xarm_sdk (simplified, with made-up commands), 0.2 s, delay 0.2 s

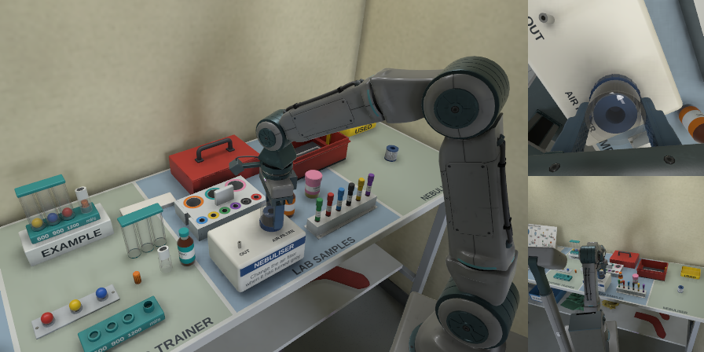R 498 -48 121, 1 0 -100, 70 -71 1, 52. Camera 163 589 736, 41 -71 -57, -86 -50 1
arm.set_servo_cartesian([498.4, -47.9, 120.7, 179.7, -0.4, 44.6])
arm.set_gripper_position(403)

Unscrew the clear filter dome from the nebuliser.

arm.set_servo_cartesian([503.7, -49.6, 120.8, 179.5, 0.0, 98.3])
arm.set_gripper_position(319)
